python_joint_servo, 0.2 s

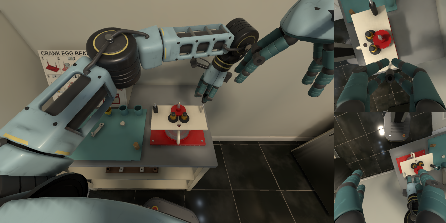R joints 152 29 -120 94 -38 94 142, 403 -120 420, 0 0 -100, 0 100 0, 112, tips 19 -66 131, 19 66 131, -19 66 131, -19 -66 131. L joints 103 -1 -99 58 -81 101 60, 522 8 227, 0 24 -97, 100 4 0, 3, tips 19 10 129, 19 -9 128, -19 -16 131, -19 15 131. Torso joints 732. Base. Camera 127 22 586, 60 19 -78, 30 -95 0
right.servo_j([2.655, 0.500, -2.101, 1.638, -0.670, 1.648, 2.482])
right.gripper.move(0.112)
right.move_thumb(0.019, -0.066, 0.131)
right.move_index(0.019, 0.066, 0.131)
right.move_middle(-0.019, 0.066, 0.131)
right.move_ring(-0.019, -0.066, 0.131)
left.servo_j([1.802, -0.026, -1.725, 1.011, -1.416, 1.764, 1.045])
left.gripper.move(0.003)
left.move_thumb(0.019, 0.010, 0.129)
left.move_index(0.019, -0.009, 0.128)
left.move_middle(-0.019, -0.016, 0.131)
left.move_ring(-0.019, 0.015, 0.131)
torso.move(0.732)
base.move(0.000, 0.000, 0.000)

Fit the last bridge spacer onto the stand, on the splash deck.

left.servo_j([1.791, -0.035, -1.734, 1.007, -1.421, 1.761, 1.048])
left.move_thumb(0.019, 0.010, 0.128)
left.move_middle(-0.019, -0.008, 0.128)
left.move_ring(-0.019, 0.006, 0.128)
